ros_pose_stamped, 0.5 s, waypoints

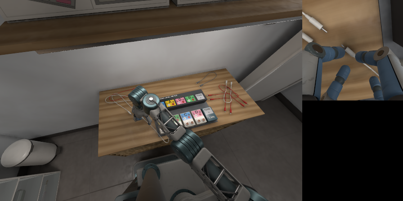R -52 486 51, 0 0 -100, 54 -84 0, 80, tips 0 -33 158, 20 0 157, 0 66 161, -20 0 157. Base. Head 78 60. Camera -46 228 701, 10 49 -87, 98 -21 0
pose: {position: {x: -0.0517, y: 0.4862, z: 0.0511}, orientation: {x: -0.960, y: -0.279, z: -0.001, w: 0.000}}
gripper: {position: 0.0801}
thumb: {thumb_x: 0.0000, thumb_y: -0.0329, thumb_z: 0.1578}
index: {index_x: 0.0202, index_y: 0.0000, index_z: 0.1572}
middle: {middle_x: 0.0000, middle_y: 0.0663, middle_z: 0.1612}
ring: {ring_x: -0.0201, ring_y: 0.0000, ring_z: 0.1574}
base: {forward: 0.0000, left: 0.0000, turn_left: 0.000}
head: {pan: 1.363, tilt: 1.048}

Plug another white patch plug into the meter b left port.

pose: {position: {x: -0.0516, y: 0.4868, z: 0.0495}, orientation: {x: -0.960, y: -0.279, z: -0.001, w: 0.000}}
gripper: {position: 0.1078}
thumb: {thumb_x: 0.0000, thumb_y: -0.0329, thumb_z: 0.1577}
index: {index_x: 0.0198, index_y: 0.0000, index_z: 0.1580}
middle: {middle_x: 0.0000, middle_y: 0.0945, middle_z: 0.1550}
ring: {ring_x: -0.0196, ring_y: 0.0000, ring_z: 0.1574}
